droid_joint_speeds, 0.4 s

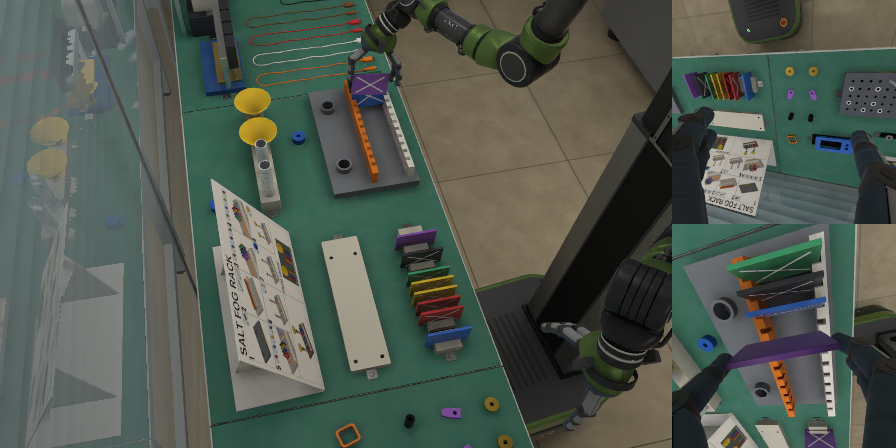R joints 68 7 81 -135 69 -61, 343 -604 155, 15 11 -98, -97 23 -12, 102, tips 0 -58 145, 12 53 148, -12 69 147. L joints 24 -8 139 -16 -107 -132, 367 337 372, 10 -26 -96, 24 94 -23, 126, tips 0 75 145, 12 -74 147, -12 -74 147. Torso joints 842. Base. Camera 807 560 1299, -17 -54 -83, -95 30 0

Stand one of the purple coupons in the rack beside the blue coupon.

[0.00, 0.06, -0.19, 0.01, -0.06, -0.07, 0.31, 0.000, 0.000, 0.000, 0.000, 0.000, 0.000, 0.000, 0.000, 0.000, 0.00, 0.00, 0.00, 0.00, 0.00, 0.00, 0.00, 0.000, 0.000, 0.000, 0.000, 0.000, 0.000, 0.000, 0.000, 0.000, 0.000, 0.000, 0.000, 0.000]
